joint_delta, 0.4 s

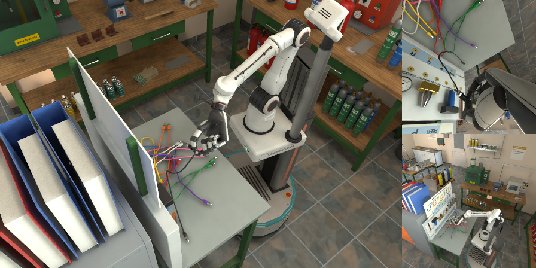R joints -14 -26 137 -105 -37 -41, 536 234 377, 86 50 3, -19 39 -90, 0, tips 26 57 155, 29 77 156, 10 64 89, -14 61 79, -31 59 72. Torso joints 540. Base. Camera 831 953 1409, -26 -58 -77, -92 39 1

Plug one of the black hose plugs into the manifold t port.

R502480494465513367501t501515492i500487493m500500500r500500500l501499501 B500500500
